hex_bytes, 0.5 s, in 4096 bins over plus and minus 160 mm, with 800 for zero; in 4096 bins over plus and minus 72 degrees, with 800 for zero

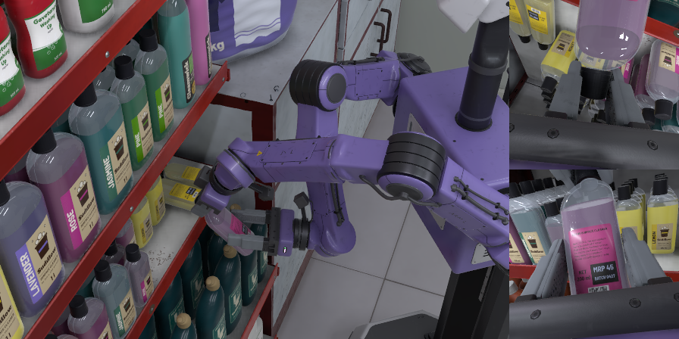R -54 1168 1061, -99 -8 7, 7 0 100, 58. L -119 1103 1070, -41 85 34, -33 21 -92, 29. Camera 1305, -1 69 73, 100 1 0

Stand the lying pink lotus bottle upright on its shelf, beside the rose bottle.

8028058067F87FA7FB0008057FA7F6800800800FD9
